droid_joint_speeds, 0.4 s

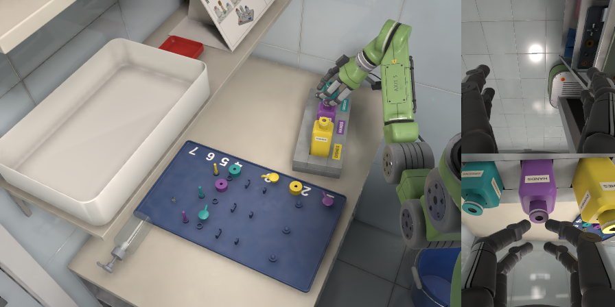R joints 59 17 55 55 159 145 -23, 470 -578 1019, 55 15 -82, -26 97 0, 18, tips 18 -17 147, 18 17 146, -18 16 146, -18 -16 146. L joints 23 -17 84 43 56 -143 123, 468 359 883, 0 0 -100, 0 -100 0, 126, tips 18 74 147, 18 -74 147, -18 -74 147, -18 74 147. Torso joints 669. Base. Camera 189 321 1873, 37 -52 -77, -86 -51 -7

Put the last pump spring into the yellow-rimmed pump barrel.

[-0.01, -0.01, 0.01, 0.01, 0.00, 0.00, 0.01, 0.86, 0.000, 0.000, 0.000, 0.000, -0.004, -0.001, 0.000, 0.000, 0.000, 0.000, 0.000, 0.000, 0.00, 0.00, 0.00, 0.00, 0.00, 0.00, 0.00, 0.00, 0.000, 0.000, 0.000, 0.000, 0.000, 0.000, 0.000, 0.000, 0.000, 0.000, 0.000, 0.000, 0.000, 0.000, 0.000, 0.000]
